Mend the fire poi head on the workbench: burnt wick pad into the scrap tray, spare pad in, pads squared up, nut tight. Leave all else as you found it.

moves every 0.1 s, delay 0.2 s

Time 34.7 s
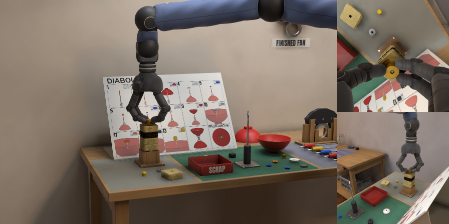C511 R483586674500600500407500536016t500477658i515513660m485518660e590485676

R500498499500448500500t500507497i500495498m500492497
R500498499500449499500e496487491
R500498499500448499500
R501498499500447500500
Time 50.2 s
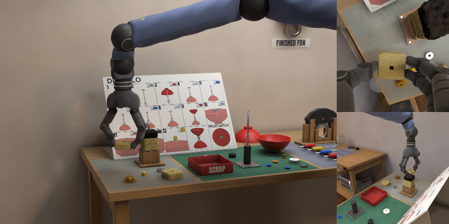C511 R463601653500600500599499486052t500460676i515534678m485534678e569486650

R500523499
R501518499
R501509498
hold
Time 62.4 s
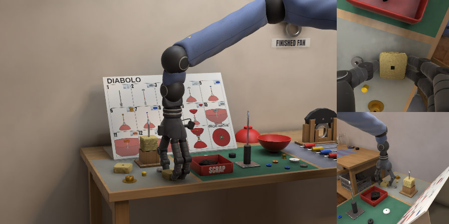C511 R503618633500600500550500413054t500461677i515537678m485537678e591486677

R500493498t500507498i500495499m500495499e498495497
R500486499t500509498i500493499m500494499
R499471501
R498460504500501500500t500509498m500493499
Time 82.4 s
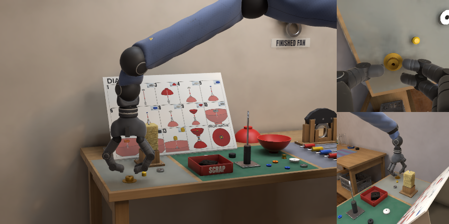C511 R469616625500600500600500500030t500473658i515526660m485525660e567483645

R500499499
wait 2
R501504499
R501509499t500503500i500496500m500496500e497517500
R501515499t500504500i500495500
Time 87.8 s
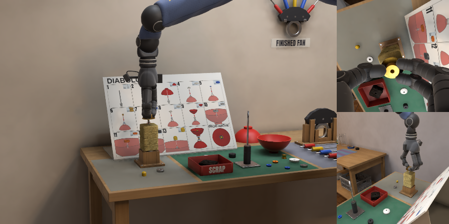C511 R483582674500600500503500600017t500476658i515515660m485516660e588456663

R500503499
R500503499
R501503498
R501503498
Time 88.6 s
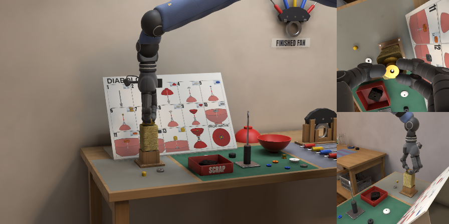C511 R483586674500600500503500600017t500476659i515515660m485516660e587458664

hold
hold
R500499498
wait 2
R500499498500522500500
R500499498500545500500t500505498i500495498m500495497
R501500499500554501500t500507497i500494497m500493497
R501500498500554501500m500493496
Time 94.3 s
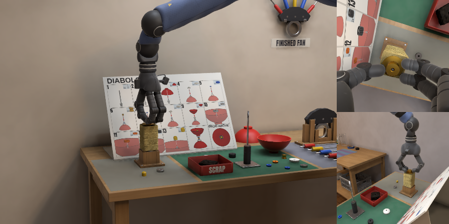C511 R483586674500600500559500420027t500474659i515524660m485524660e587457662

R500497499500450500500
R501498498500451500500e495497491
R501498499500451500500e498504500
R501500500500450500500e498506502
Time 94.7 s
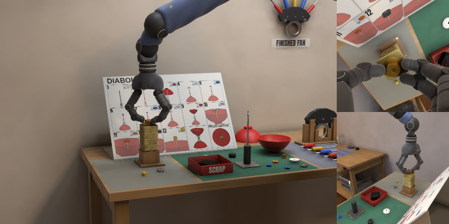C511 R483586674500600500599500484027t500474659i515524660m485524660e585449654

R500499499500451500500e497506501
R500499498500452500500t500504500i500495500m500495500e497506501
R500499498500451500500e497506500
R500499498501450499500t500504500i500495500m500495500e498506500
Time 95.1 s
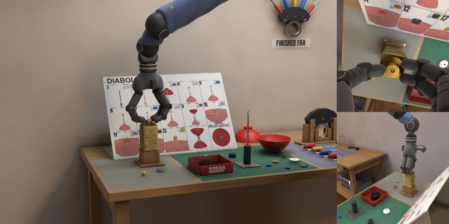C511 R483586674500600500584500554027t500474659i515524660m485524660e585449654

R501499498501451499500t500498500i500495500m500495500e496507500
R501499499500455499500i500495500m500499500e497506500
R500499499500474500500t500500499i500500499
R500499499500491500500t500504498i500499499m500499499
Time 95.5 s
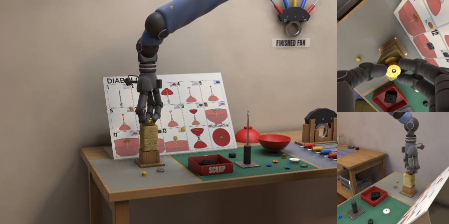C511 R483586673500600501526499597019t500478659i515519660m485519660e585449654

Rt500507497i500497498m500496498
R500498498i500497498
Ri500496498m500495498
Rt500505498
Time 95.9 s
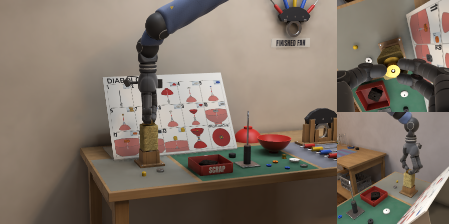C511 R483586674500600500503500600018t500478658i515518660m485518660e585449654

R500497499
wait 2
R500497498500504500500e498509504
R500497498500521501500e501516513
R501498499500541501500
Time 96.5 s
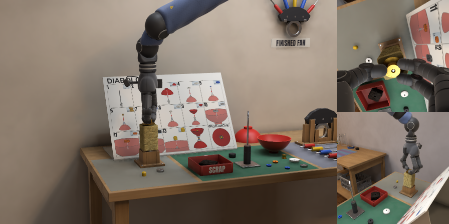C511 R483586674500600500503500600017t500478658i515518660m485518660e585449654

R501498500500552500500i500495498
R500498498500553500500t500506498m500494498
R500498497500553500500t500507497m500494497
R501499498500555500500i500494497m500493497
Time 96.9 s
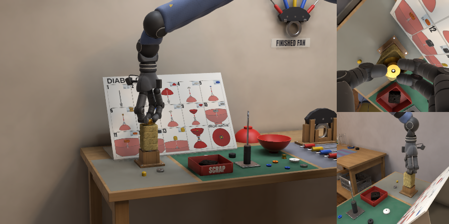C511 R483586674500600500551500586017t500478658i515517660m485518660e587454661

R501499499500554501500
R500499498500555501500
R500498498500554500500
R500498497500554500500
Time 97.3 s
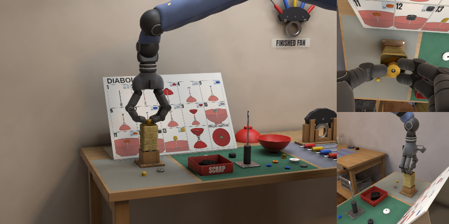C511 R483586674500600500597500523017t500479659i515517660m485518660e589463668

R500498498500554500500
R501498499500553500500e497520504
R501499498500552500500
R500498498501552501500
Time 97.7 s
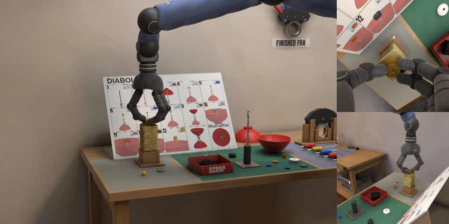C511 R483586674500600500584500446017t500479659i515517660m485518660e589472672

R500498498501552501500
R500498498500551500500
R501499498500551500500e496516500
R501499498500552500500
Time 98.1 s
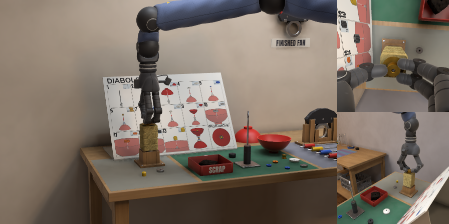C511 R483586674499600500522501403017t500479659i515517660m485518660e590479675

R501498499500552501500
R500498499500551501500
R501498498500549500500e495511497
R500498497500548500500e494505495
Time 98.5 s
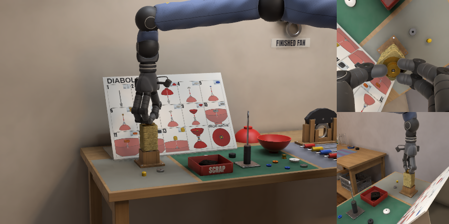C511 R483586674500600500448500414016t500479659i515517660m485518660e590485677

R500498498501548500500e495503495
R500498498501548500500e495503495
R501498498500547500500e496502496
R501498499500547501500e497503498
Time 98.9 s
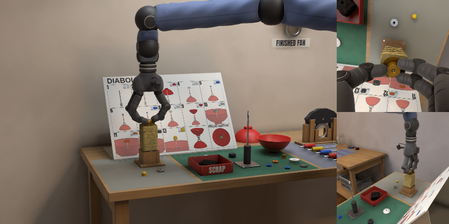C511 R483586674500600500405500470016t500479659i515517660m485518660e590487677

R501498499500547501500e497504498
R501498498500547500500e496503496
R500498498500547500500e496504496
R500498498500543500500t500505498i500496498m500495498e496502496
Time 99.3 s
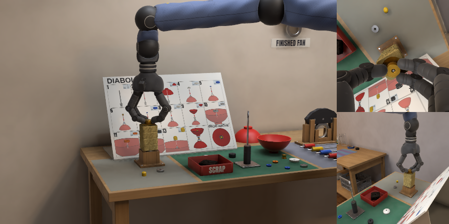C511 R483586674500600500408500538016t500479659i515517660m485518660e590488677

R501498499500525500500t500501499i500499499m500499499
R501498498500503500500t500499500i500501500m500501500e496495495
R501498498500477500500t500498500i500502500m500502500e497491495
R500497498500457500500t500496500i500504500m500504500
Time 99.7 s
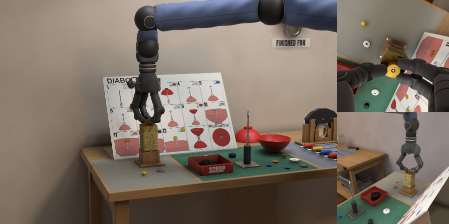C511 R483586674500600500442500582017t500478659i515518660m485518661e590487677

R500498499500449500500t500495500i500504500m500505500
R500498499500448500500t500497500e496487493
R501499499500449499500t500499500i500503500m500503500
R500498499500448499500t500501500
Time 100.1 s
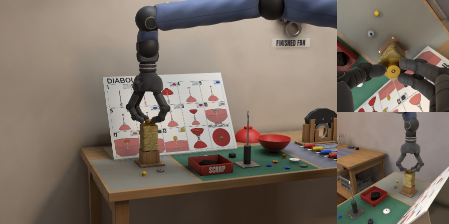C511 R483586674500600500409500543024t500474659i515521660m485521660e590482676

R500498499500448500500
R501498499500448500500e496487492
R501498498500448500500
R500498498500447500500e494484488
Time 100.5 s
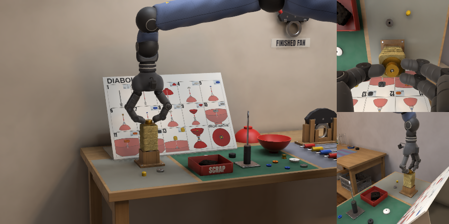C511 R483586674500600500405500468028t500474659i515524660m485524661e589476674

R500499499500446500500
R500498499501446499500
R500498499501446499500
R500498498500446500500e494484486
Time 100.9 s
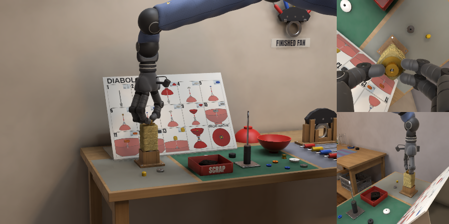C511 R483586674500600500456500410028t500474659i515524660m485524661e589468670

R501498499500446500500
R501498499500446500500
R500498498500446500500
R500498499500446500500e493484481
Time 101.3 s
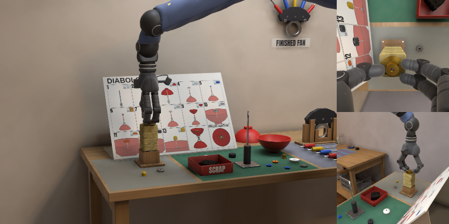C511 R483586674500600500534500406027t500474659i515524660m485524661e588459664

R500498499500447500500
R500498498501449500500
R501499498501450500500e495496490
R501498499500451500500e497502497
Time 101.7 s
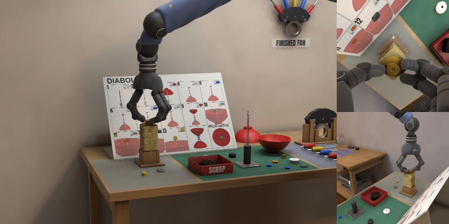C511 R483586674500600500591500459027t500474659i515524660m485524661e586451657

R501499500500451499500e497507501
R500499499500451499500e497506500
R500499498500450500500t500506500i500495500m500494500e497505500
R500498498500451500500e497505500
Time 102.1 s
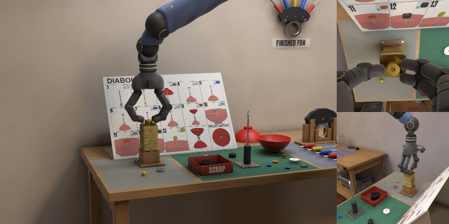C511 R483586674500600500595500530027t500474659i515524660m485524661e585449654

R501498498500451499500i500495500e497506500
R501499499500451499500t500498500i500495500m500494500e496507500
R500500499500451500500i500495500m500499500e497506500
R500500499500465500500t500500499i500499499m500499499e496507500
